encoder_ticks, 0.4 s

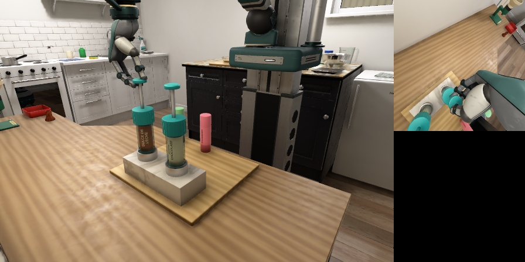R joints 0 47 69 64 80, 675 39 269, -11 59 -80, 14 -79 -60, 10, tips 12 30 123, 26 55 124, 6 54 125. Torso joints 739. Base. Camera 976 530 365, -66 -65 -38, -70 72 -2
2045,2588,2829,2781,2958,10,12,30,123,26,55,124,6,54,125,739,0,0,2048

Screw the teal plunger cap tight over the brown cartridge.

2044,2593,2846,2759,3016,0,22,78,96,19,36,114,4,34,111,738,0,0,2048
